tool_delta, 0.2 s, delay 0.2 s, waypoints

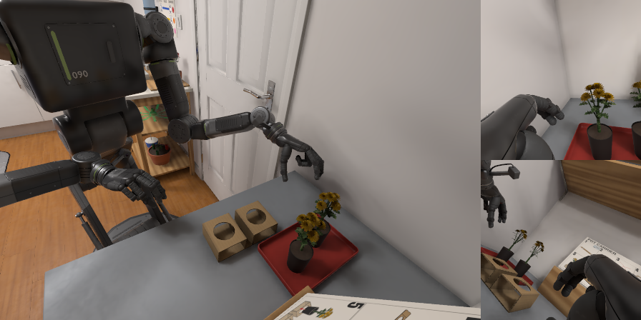R -198 453 427, 70 64 -31, 58 -77 -26, 36, tips 15 21 124, 24 72 125, 6 72 125, -10 41 66, -21 39 60. L 206 413 511, 15 77 -62, -87 39 29, 78, tips 15 0 124, 23 -93 125, 6 -93 125, -10 -40 66, -21 -39 59. Base. Camera 1339, 4 58 81, 100 -6 0

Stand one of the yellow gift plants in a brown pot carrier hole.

R500500500501500499499t500500500i500500500m500499499l500500500 L520444554479507463499t500500500i500500500m500500500r500500500l500500500 B500500500
